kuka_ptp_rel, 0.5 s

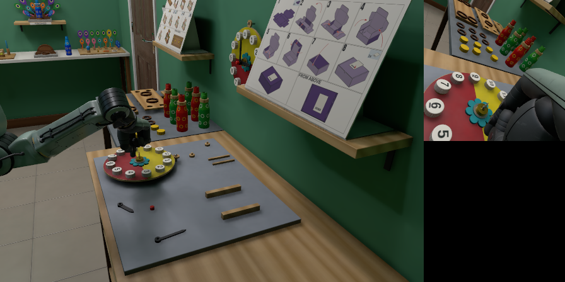R joints 55 1 118 43 -103 -58, 419 -223 114, 9 6 -99, 94 34 10, 0, tips 27 53 97, 23 58 149, 8 52 90, -14 48 79. Torso joints 666. Base. Camera -303 -932 610, 79 45 -42, 51 -86 2

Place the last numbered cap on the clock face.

PTP_REL {A1 -8.28, A2 -8.86, A3 2.29, A4 4.73, A5 9.18, A6 -0.38}
